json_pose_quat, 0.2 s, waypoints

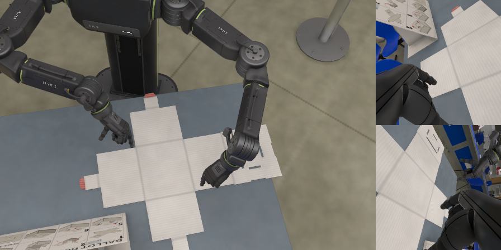R 509 104 165, 44 -7 -89, 4 100 -6, 61, tips 13 -11 103, 13 89 104, 5 36 63, -8 34 56, -18 33 50. L 553 427 130, -12 14 -98, -63 75 19, 60, tips 13 11 103, 13 -88 104, 5 -36 63, -8 -34 56, -18 -33 50. Base. Camera 1067 343 1489, -44 -2 -90, -16 98 6
{"right": {"position": [0.509, 0.104, 0.165], "rotation": [0.229, 0.013, 0.973, -0.033], "gripper": 0.061, "thumb": [0.013, -0.011, 0.103], "index": [0.013, 0.089, 0.104], "middle": [0.005, 0.036, 0.063], "ring": [-0.008, 0.034, 0.056], "little": [-0.018, 0.033, 0.050]}, "left": {"position": [0.553, 0.427, 0.130], "rotation": [0.034, 0.341, -0.936, -0.087], "gripper": 0.060, "thumb": [0.013, 0.011, 0.103], "index": [0.013, -0.088, 0.104], "middle": [0.005, -0.036, 0.063], "ring": [-0.008, -0.034, 0.056], "little": [-0.018, -0.033, 0.050]}, "base": [0.000, 0.000, 0.000]}

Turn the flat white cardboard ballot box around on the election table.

{"right": {"position": [0.454, 0.087, 0.135], "rotation": [0.049, 0.057, 0.994, -0.081], "thumb": [0.013, -0.010, 0.103], "index": [0.012, 0.089, 0.104], "little": [-0.018, 0.033, 0.051]}, "left": {"thumb": [0.013, 0.010, 0.103], "index": [0.012, -0.089, 0.104], "ring": [-0.009, -0.033, 0.056]}}
